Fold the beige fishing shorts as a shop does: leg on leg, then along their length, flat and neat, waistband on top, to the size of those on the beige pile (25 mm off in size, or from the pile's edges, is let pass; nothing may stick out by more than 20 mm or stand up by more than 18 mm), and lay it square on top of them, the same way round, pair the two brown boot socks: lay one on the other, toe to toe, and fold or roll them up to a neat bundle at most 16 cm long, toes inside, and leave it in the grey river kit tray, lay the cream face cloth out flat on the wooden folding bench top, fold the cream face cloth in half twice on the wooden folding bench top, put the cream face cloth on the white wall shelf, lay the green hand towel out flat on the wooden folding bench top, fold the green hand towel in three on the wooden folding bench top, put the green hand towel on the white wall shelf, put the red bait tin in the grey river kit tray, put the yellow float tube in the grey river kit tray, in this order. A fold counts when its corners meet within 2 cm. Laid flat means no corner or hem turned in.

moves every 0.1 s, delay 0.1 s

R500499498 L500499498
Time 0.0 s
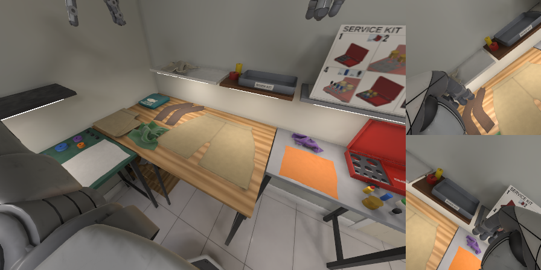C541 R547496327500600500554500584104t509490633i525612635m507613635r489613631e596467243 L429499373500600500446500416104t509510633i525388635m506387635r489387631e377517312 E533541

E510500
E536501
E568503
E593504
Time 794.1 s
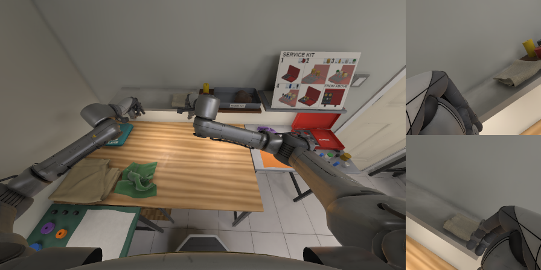C548 R482605381472592528489467594039t514523635i525579636m506579636r489579631e581596319 L420614391521588542487545412000t522452587i519449634m507452580r489457572e364596271 E500548

R493523470500496498500 L498518471495494503500
R493525472500496497500 L497521472495494503500
R493527473501497497500 L497522473496494503500
R493528474501497498500e499516489 L498523473496494503500
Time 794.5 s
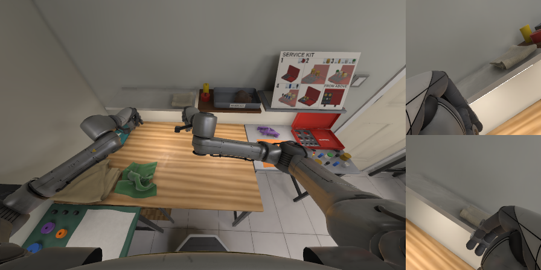C548 R479615370474592528483467593039t514523635i525579636m506579636r489579631e581603314 L418621379514592538493539408000t522452587i519449634m507452580r489457572e364602263 E500548

R494524478501497499500e500512491 L499520477496495503500
R496518483500497499500 L499515483497496502500
R499511490 L499509491498498501500
hold
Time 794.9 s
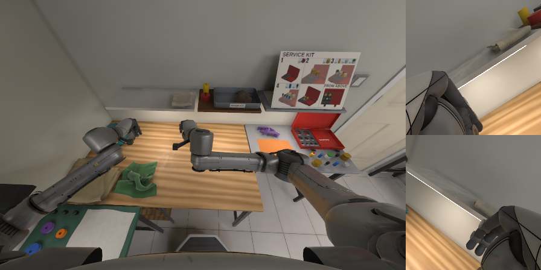C548 R477625361475592529478466591039t514523635i525579636m506579636r489579631e580609310 L417630370508594534499535406000t522452587i519449634m507452580r489457572e365607255 E500548

R501500499500500500500 L501500499
hold
hold
R501498499
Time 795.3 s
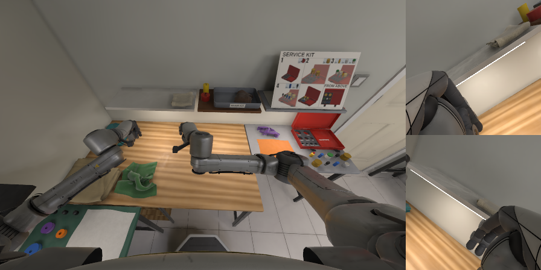C548 R476627360475593528478466591039t514523635i525579636m506579636r489579631e580610309 L417631369507594533499534406000t522452587i519449634m507452580r489457572e366607255 E500548

hold
R501498500
hold
hold
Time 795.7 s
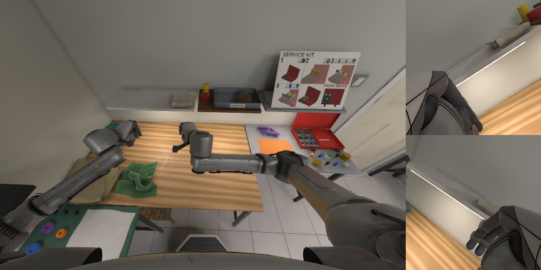C548 R476626360475593528478466591039t514523635i525579636m506579636r489579631e580610310 L417631369507594533499534406000t522452587i519449634m507452580r489457572e366607255 E500548

hold
Lt500500501i500498501
Lt499500514i499486504m499500508r500501503
Lt494514537i500470505m498490531r500503519
Lt489542545i501450502m499461550r498479549
Lt488554530i504454498m500445542r497443555
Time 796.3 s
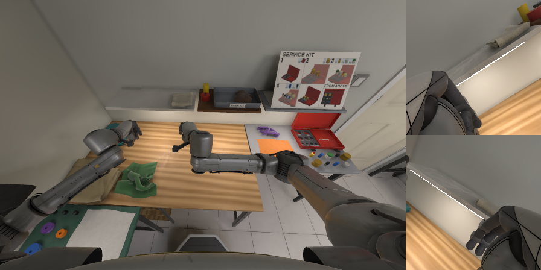C548 R476626360475593528478466591039t514523635i525579636m506579636r489579631e580610310 L417631369507594533499534406000t521454604i518436638m506452592r489459578e366607255 E500548

Lt493540510i506469495m501452521r498429535
Lt497520499r502456510
Lt499508498i503496499m501486501r502482499
Lr501493499
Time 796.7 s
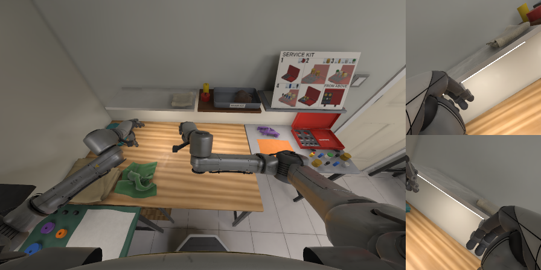C548 R476626360475593528478466591039t514523635i525579636m506579636r489579631e580610310 L417631369507594533499534406097t509506634i524389635m506396635r487393632e366607255 E500548

hold
hold
R501502499e499503501 L501502499e499501503
R501509499e499509501 L501509499e499508503
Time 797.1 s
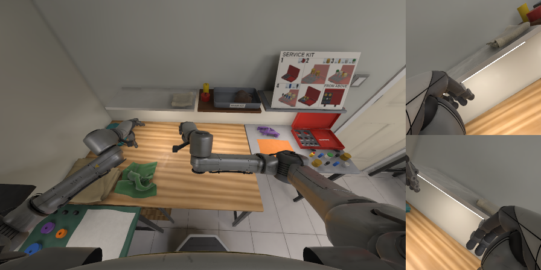C548 R476626360475593528478466591039t514523635i525579636m506579636r489579631e580610310 L417631369507594533499534406104t509510633i525388635m507388636r488387631e366607255 E500548

R501517499e499517500 L501517499e500517502
R501523499e500522499 L501523499e502523501
R501526499e500524498 L501525499e503525500
R501523499e500522499 L501522499e502523501
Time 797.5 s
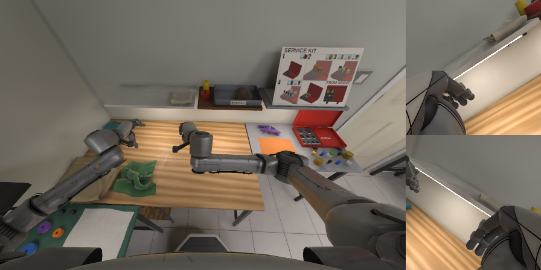C548 R476627360475593528478466591039t514523635i525579636m506579636r489579631e580610309 L417632369507594533499534406104t509510633i525388635m507388636r488387631e365607255 E500548

R501521499e500521500 L501520499e501521502
R501519498e499520501 L501518499e500520503
R501520498e499521501 L501519499e500521502
R501520499e499521501 L501520499e501522502
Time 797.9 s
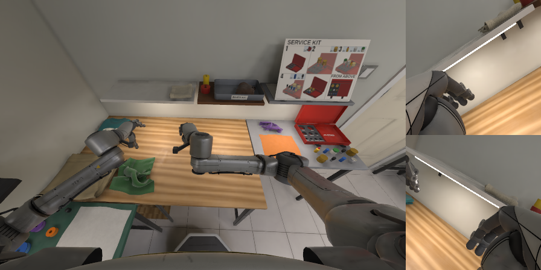C548 R476628360475593528478466591039t514523635i525579636m506579636r489579631e580610309 L417633369507594533499534406104t509510633i525388635m507388636r488387631e366607255 E500548

R501518499e499520501 L501519499e500521502
R501513499e499517503 L501513499e498517504
hold
hold
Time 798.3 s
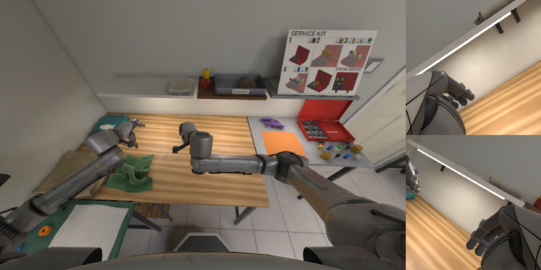C548 R476627360475593528478466591039t514523635i525579636m506579636r489579631e580610309 L417632369507594533499534406104t509510633i525388635m507388636r488387631e365607255 E500548

hold
hold
hold
R497502495 L499501494t501495501i500502501m500501500r500502500
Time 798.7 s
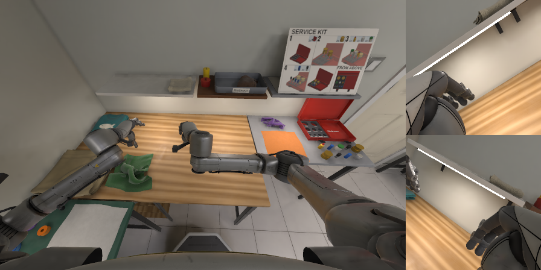C548 R476626360475593528478466591039t514523635i525579636m506579636r489579631e580610310 L417631369507594534499534406104t509510633i525388635m507388636r488387631e365606255 E500548

R491504489500499500500 L496503487500499501500t501491501i500506501m500505500r500505500
R484506482500498500500 L491504480500498501500t502489501i500509501m500508500r500509500
R480508477501497499500 L488506476500498501500t502490500i500508499m500510499r500510500
R479509476501497499500e483507497 L487507475499498501500t502490500m500510500r500511500
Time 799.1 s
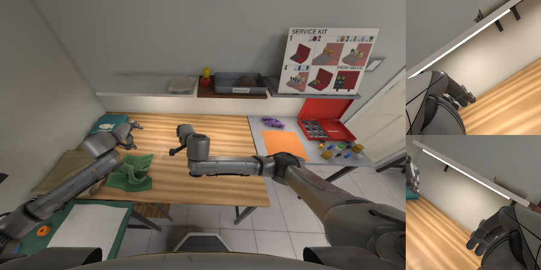C548 R472628356475593528477466591039t514523635i525579636m506579636r489579631e577612309 L414632365506594533500534406090t510502634i524397637m507393636r488392631e364606250 E500548

R478510477500497500500e483506497 L487508475499498501500t502490500m500511500r500510500
R479511479500497500500e482507496 L486509476499498501500t502489500i500502499m500511500r500510500
R479512478500496500500e482509495 L485510476500498501500t502489500i500506500m500511500r500511500
R479512478500496500500e482508494 L485510476500497501500t502490500i500510500m500511500r500511500
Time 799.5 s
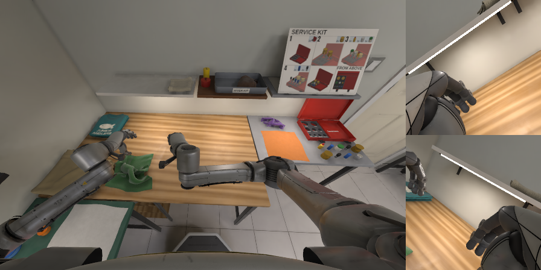C548 R463633347475593528472466590039t514523635i525579636m506579636r489579631e569615307 L408636355504594533503533406069t512489634i525401635m506406635r488406631e362605238 E500548

R479512479500497500500e482507494 L484510476499497501500t501492500i500511500m500511500r500511500
R479513479500497500500 L484510476499498501500t500498500i500511500m500505500r500505500
R479514480500497500500 L483511477499498501500t500499500i500511500m500504500r500505500
R479514480500497500500 L483511478500497501500t500499500i500505500m500502500
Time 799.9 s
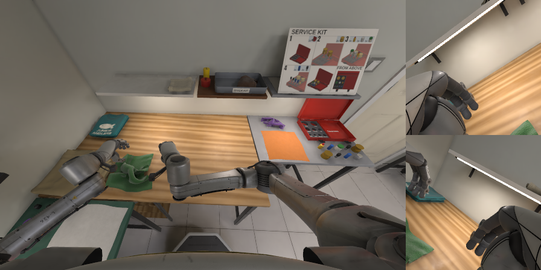C548 R453638339474593526468466588039t514523635i525579636m506579636r489579631e562619305 L401641345502595532505532405046t514479634i524414635m506419635r489418631e361604226 E500548

R480514481500497499500 L482512478499497502500t500502500i500501500m500501500r500502500
R480515481500497499500e482504494 L481513477499497502500t501490498i500505499m500503499
R479516482500497500500e482503494 L480514478499497501500t500499500i500502500m500501500
R480517483500497500500e483504493 L479514479499497501500t500496500i500503500m500502500
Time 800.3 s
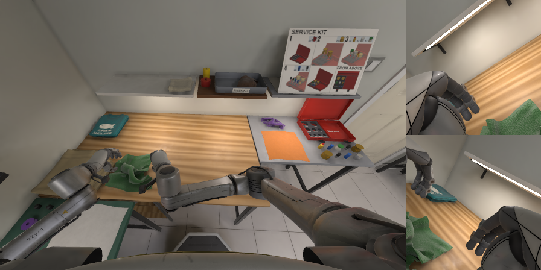C548 R444645331474593525464466587039t514523635i525579636m506579636r489579631e554622301 L393646336499595531509531405041t514478634i524420635m506421635r489421631e362602214 E500548

R481517483500497500500e483505492 L480514480499497502500t499503501i500499500m500499500
R484513486 L484512483m500499500
R489510490500498500500 L488508488500498501500
R495505495 L494504493
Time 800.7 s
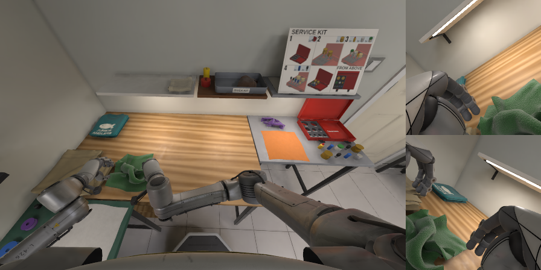C548 R436652324473593524461466585039t514523635i525579636m506579636r489579631e548624298 L384652328496595530512530405038t514476634i524422635m506422635r489421631e365601205 E500548

hold
hold
hold
hold
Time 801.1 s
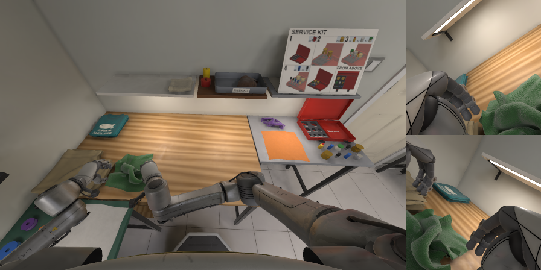C548 R434653323473593524459466585039t514523635i525579636m506579636r489579631e546624297 L383653326496595530513530406039t514477634i524421635m506421635r489421631e365601203 E500548

hold
L500499499
R501500499 L500499500
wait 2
L501499499
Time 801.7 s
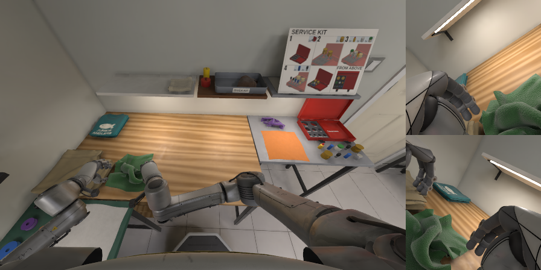C548 R434654323473593524459466585039t514523635i525579636m506579636r489579631e546624297 L382653327496595530513530406039t514477634i524421635m506421635r489421631e365601203 E500548

hold
R500500499501500500500 L501500500
R497501500 L500502501501501500500
R494504500502501501500e492498500 L500504503502502500500
R492506501503501501500e490496502 L499505504502503500500
R491507501503501501500e489495504 L499507504502504500500
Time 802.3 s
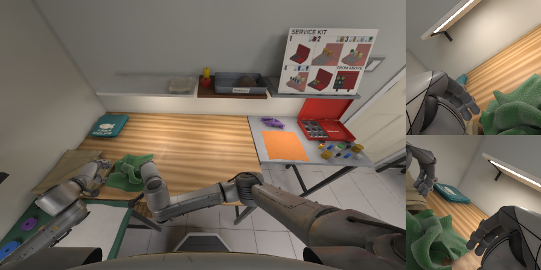C548 R433655324473593526460465585039t514523635i525579636m506579636r489579631e545624297 L382655327496595531511531406039t514477634i524421635m506421635r489421631e366602204 E500548

R492507502503501501500e489494504 L499508505503504500500
R492508501503501501500e489494504 L499508505503503500500
R493508501503501501500e489494504 L499508504503503500500
R494509502503501501500e489496501 L499508503502504500500
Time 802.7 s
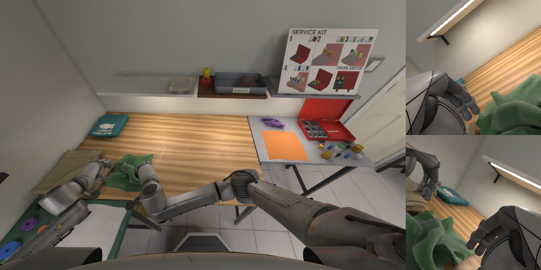C548 R429658325472591530462461584039t514523635i525579636m506579636r489579631e541621299 L381658330498594535506535406039t514477634i524421635m506421635r489421631e367604204 E500548

R494508503504501501500e490498498 L499509503502504500500
R494509502503501501500 L500509504503504500500
R495509502503501500500 L500509503503503500500
R496509502503501500500 L499509503502503501500
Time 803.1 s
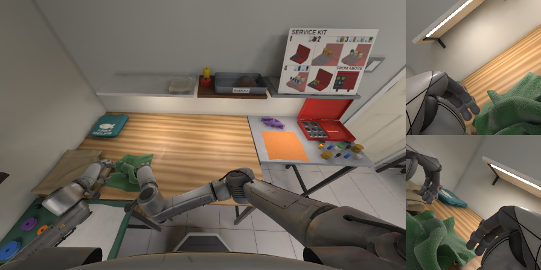C548 R426662326472589535464456582039t514523635i525579636m506579636r489579631e537621298 L381663332500593538501538407039t514477634i524421635m506421635r489421631e369606205 E500548

R496509502 L499510503502502501500
R497510502501500501500 L499510503501501500500
R497510503501500501500 L500511503
R497510503 L500511504
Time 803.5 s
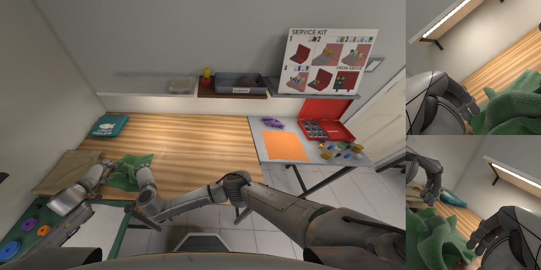C548 R424667328472588538464454581039t514523635i525579636m506579636r489579631e534622296 L380667334501592540498540408039t514477634i524421635m506421635r489421631e371610207 E500548

R498511503 L500511503
R500511503 L500511501
R501511502e496499499 L501510500
R501509501 L501508499
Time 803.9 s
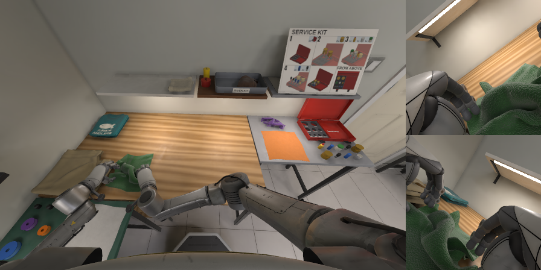C548 R422672330472588539465453581039t514523635i525579636m506579636r489579631e532622294 L380672335501592540498540408039t514477634i524421635m506421635r489421631e373613209 E500548

R501507502 L501506499
R500504501 L501504499t500502500
hold
Rt500498500 L500503500t499504501
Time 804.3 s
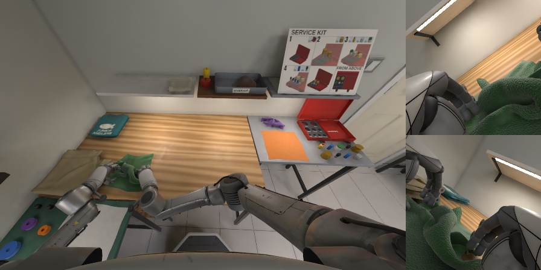C548 R422675331472588539465453581038t514525634i525579636m506579636r489579631e531622294 L379675336501592540498540408037t515474633i524421635m506421635r489421631e374615210 E500548

Rt500497500 Lt499505501
R501501500t499496500
R503501500 L502502499t499506501
R506501499t499495500 L505502499
R510500499500501500500 L509502498t499507501
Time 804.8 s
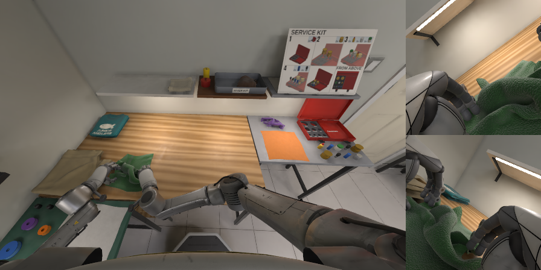C548 R422675331472588538465453581037t515526634i525579636m506579636r489579631e531622294 L380675336501592540498540408037t514475634i524421635m506421635r489421631e374615210 E500548

R514500498t499493501 L514501496
R517500498500501500500 L516501496t499508501
R518500497501501500500t499493501 L517501496
R518501498501502500500e512502503 L517502496501501499500t499508501
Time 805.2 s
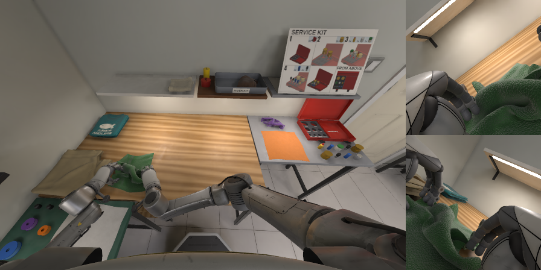C548 R427675330472588538466453582038t514524634i525579636m506579636r489579631e536624294 L384675335501592540498540408038t514475634i524421635m506421635r489421631e376616208 E500548

R517501498 L517502496
R517501498500501499500t499493501 L516502497500501499500t499508501
R517501497500501499500 L517502497500501499500
R518501498 L517502497t498509501
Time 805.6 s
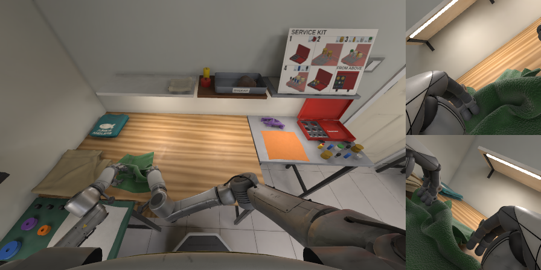C548 R434675329473588539467453582039t514524634i525579636m506579636r489579631e542625296 L390675334502592540497540408039t514476634i524421635m506421635r489421631e379618207 E500548

R518501498501502500500 L517502496501501499500
R518502498t499493501 L517502496
R517502498500501500500e513501502 L517502497500501499500
R518501499500501500500e513500503 L517503497500501499500
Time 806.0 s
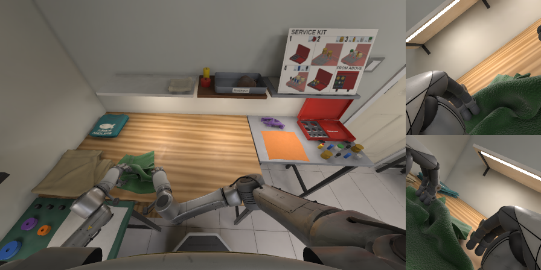C548 R440675328473588540469453582039t514523634i525579636m506579636r489579631e548626295 L397674333503591540496541409040t514477634i524421635m506421635r489421631e381620206 E500548

R518501498e513501501 L517503497500501499500
R518502498501502499500e513502499 L518503496501501498500t500498500i500501500m500501500r500503500e506504499
R518502498e512502499 L517503497501501498500t501490499i500504500m500502500r500505500e506504499
R518502498500501500500t499493500e513501499 L517503497500501499500t501485497i500507499m500504499e508506498
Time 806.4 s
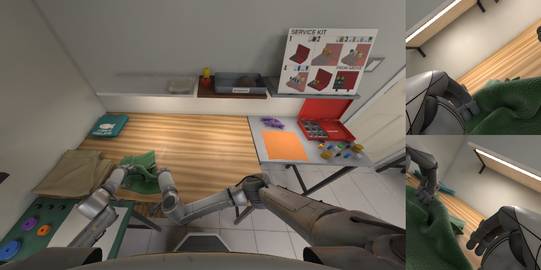C548 R448675328474587541471452583039t514523634i525579636m506579636r489579631e555626296 L404674332505591540494541409037t514475634i524422635m506422635r489422631e383621205 E500548

R518502498500501500500e514501499 L518501497500501499500t500490498m500504499r500504500
R518502498e513501499 L517500497501501499500t499497500i500503500m500504500r500504500
R518501498501502500500t499492501e513501499 L516499497501501499500t499503501
R518501498 L516499497500502499500t499504501r500503500
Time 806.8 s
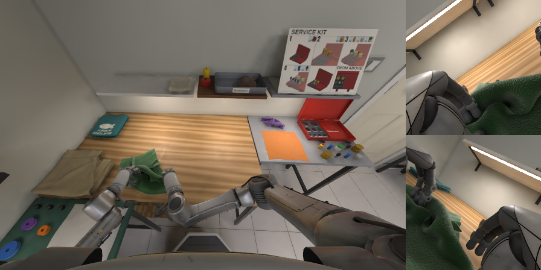C548 R455675327475587541472453583039t514523634i525579636m506579636r489579631e561627295 L411675331507591541494541409021t516464632i524428634m506427635r489428631e387624204 E500548

R517501498 L516499497m500501500r500503500
R517502498500501499500t499492501 L517499498t499503501
R518502498500502500500 L517499498501501499500t499503501i500499500
R518502497 L517500497
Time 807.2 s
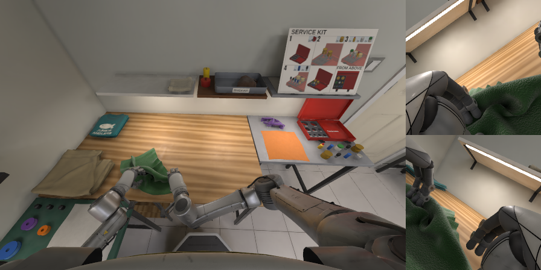C548 R460675326475587542473452584040t514523634i525579636m506579636r489579631e566627295 L417675330508591540492541409023t516467633i524428635m506428635r489431631e389625204 E500548

R518502498501501500500e513499499 L516500496500502499500r500501500
R518502498501501499500e512498500 L516500497t499502501
R518502498501502499500e513499499 L516500498
R518502497 L516500498500501499500
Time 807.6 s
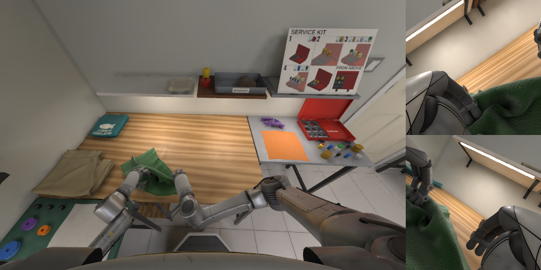C548 R467675326476587543475452584040t514523634i525579636m506579636r489579631e571627294 L424675329510591540491541409024t516468633i524427635m506428635r489432631e391627204 E500548

R518502497500501500500 L516500497
R518502498500501500500 L516500497501501499500
R518502498500502500500 L517500496
R518502497e512498498 L516500496500502500500
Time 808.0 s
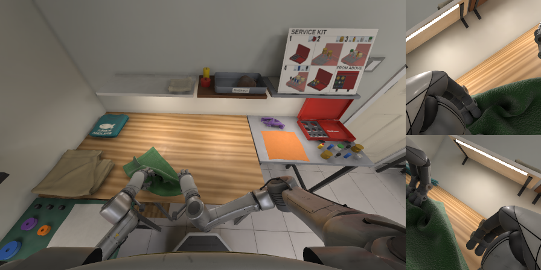C548 R475675325477587543477452584040t514523634i525579636m506579636r489579631e578626293 L431675328512591541490542410024t516468634i524427635m506428635r489432631e396630203 E500548

R518502497501502499500e512498499 L516500497
R518502497 L516500497
R518502497501502500500 L516500497500501499500
R518502497 L516500496
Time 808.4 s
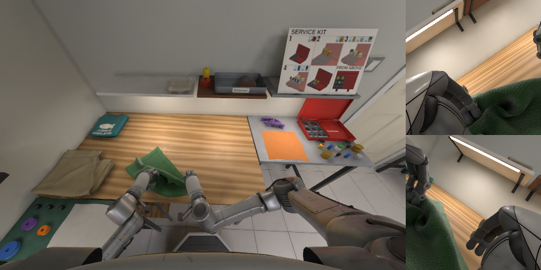C548 R480675324478587544478452585039t514523634i525579636m506579636r489579631e582626292 L437675327512591540489542410024t516468634i524427635m506428635r489432631e398631203 E500548

R517502497500502500500 L517500496501501499500
R518502497e512497497 L516500496
R518502497501502499500e512496498 L516500497500501500500
R518502497 L516500497500501500500
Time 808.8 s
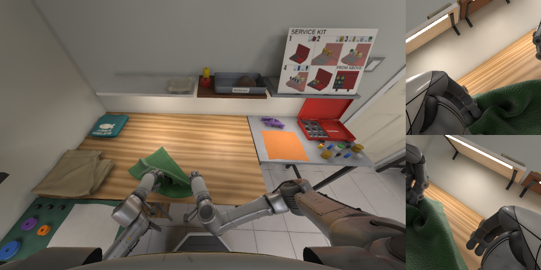C548 R488675322479587545481451585040t514523634i525579636m506579636r489579631e589625290 L444675326514590541488542410024t516468634i524427635m506428635r489432631e403633202 E500548

R517502496 L516500496
R517502496500502500500 L516500496500501499500
R518502496 L516500496
R518502496500502500500 L515500496
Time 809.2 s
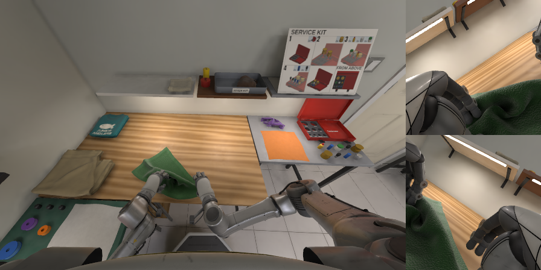C548 R494675321480587545482451585040t514523634i525579636m506579636r489579631e593624288 L450675324515590540487542410024t516468634i524427635m506428635r489432631e406634201 E500548

R518502496e512496497 L516500496501501500500
R517502496501502499500e511496498 L516500496
R517502497t499491500e511497497 L515500496500501499500
R517502496501502500500e512497495 L515500496500501499500
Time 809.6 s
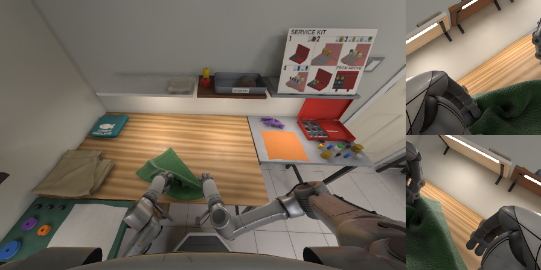C548 R500675320481587546484451586040t514523634i525579636m506579636r489579631e598623287 L456675323515590541486543411024t516468634i524427635m506428635r489432631e411635200 E500548

R517501496 L516500496
R517501496 L516500496500501500500e507502500
R518502496500502499500 L516500496500502499500
R517502496t499493501 L515500496
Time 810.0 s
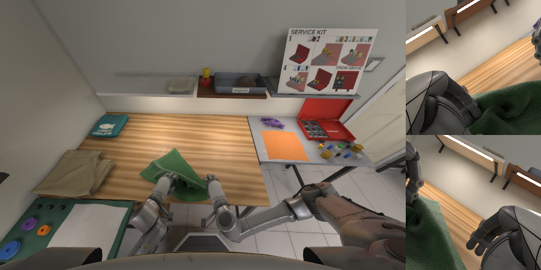C548 R507675319481586547486450586041t514522634i525579636m506579636r489579631e603621285 L463675321516590540485543411024t516468634i524427635m506428635r489432631e415636200 E500548

R516502496501502500500 L515500496
R515502496 L514500496
R513502497500501500500t499493501 L511500496501501500500
R509502498500501499500 L507500497
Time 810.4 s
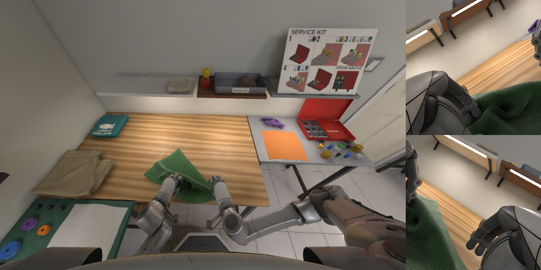C548 R513675317482586548488450586040t514523634i525579636m506579636r489579631e608620282 L469675320517590540484543411024t516468634i524427635m506428635r489432631e419637199 E500548

hold
hold
R501501499
hold
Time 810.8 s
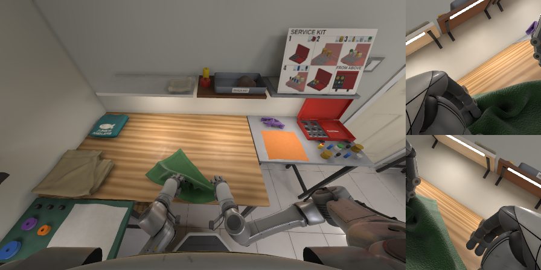C548 R515675317483586548489450586040t514523634i525579636m506579636r489579631e609620281 L471675319518590541484543411024t516468634i524427635m506428635r489432631e420637199 E500548

hold
R502502498e500499502 L501499498
R504502497 L502499497
R505501495 L504499495
R507501492500501500500 L505498492501500499500
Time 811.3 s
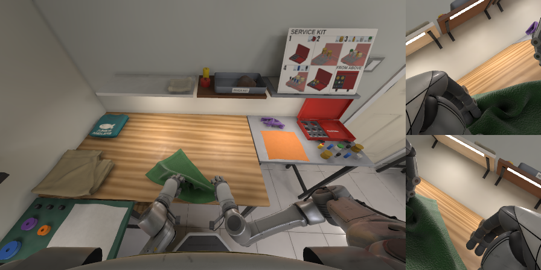C548 R516675316483586548489450586039t514523634i525579636m506579636r489579631e610619281 L471675319518590541484543411024t516468634i524427635m506428635r489432631e421637198 E500548

R507501491t498491501 L505498491
R507501490500501500500 L505499490501500500500
R506501490 L504499491501500500500
R506501491501501500500 L504499491
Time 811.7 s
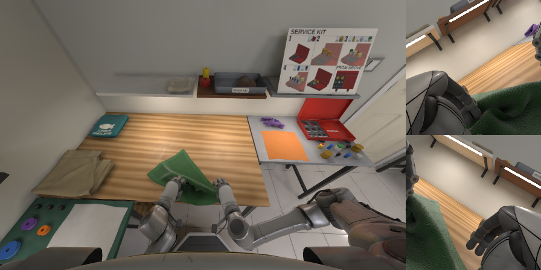C548 R518675313483586548490450586040t514523634i525579636m506579636r489579631e612619279 L473674315518589542484544412025t515468634i524427635m506428635r489432631e424636194 E500548

R505502491 L503500490t499503500i500500501m500499501r500494500
R505502490501501499500e501501496 L503500490501500500500t499508500i500497501m500496501r500490500
R505501489 L503499490t498511500i500495501m500494501r500490500
R504501489 L503499489t498511500i500495500m500495500
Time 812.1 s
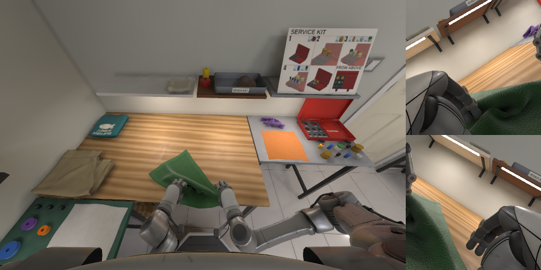C548 R520675310484586549491450586039t514523634i525579636m506579636r489579631e613620277 L475674312518589543484545412028t515471634i524426636m506426635r489427631e427634190 E500548

R504502489t499492500 L502500489
R503502489501501500500 L501500489t499506500r500499500
R502501490 L501500491501500499500
R502501492 L500501493
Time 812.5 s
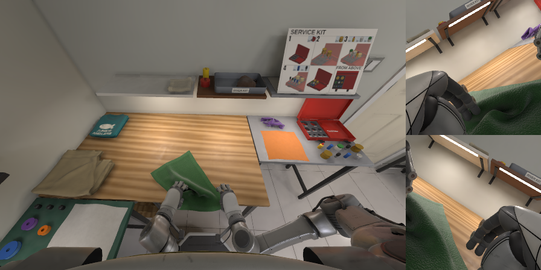C548 R522675306485585550491449586039t514523634i525579636m506579636r489579631e614620274 L476674308518589543484546413040t514478634i525421636m506422636r489421631e429632185 E500548

R501501495 L500501495
hold
Lt500503501
Rt500501500 Lt500501501
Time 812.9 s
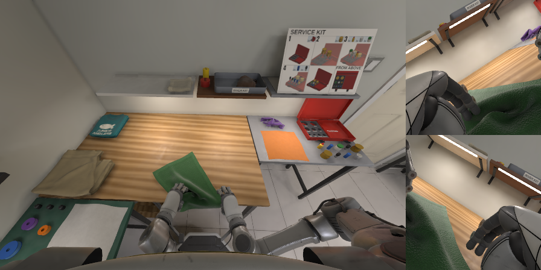C548 R522675304485585550492449585046t513516634i525579636m506579636r489579631e614621273 L476674306519588543484546413042t514480634i525421636m506421636r489421631e431631183 E500548

Rt500502500
Rt501504500 Lt500500501
Rt501505500 Lt500499500
R499500501t501506500
Rt501506500
hold
Rt501505500 Lt500499500
